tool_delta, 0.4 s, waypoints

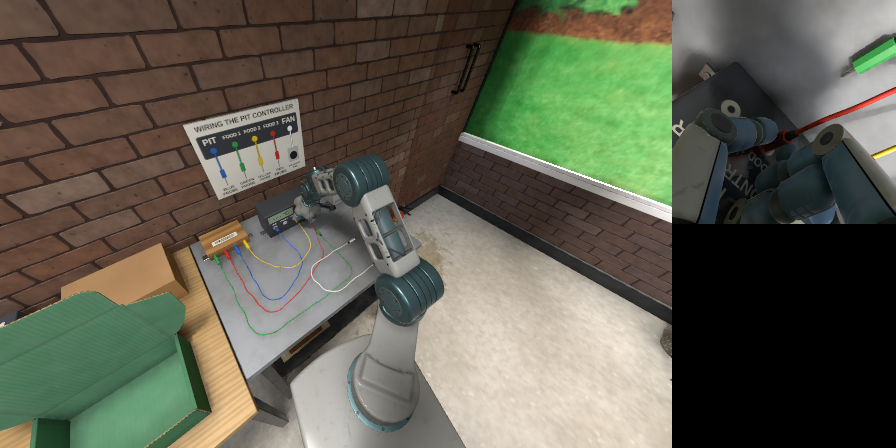R -140 680 714, -25 88 41, -75 9 -65, 6, tips 0 -21 158, -15 0 126, 0 4 150, 24 0 96. Base. Camera 738, 0 72 70, 100 0 0

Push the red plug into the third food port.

R499502501500500499526t500480499i496500495m500508505r498500509 B500500500
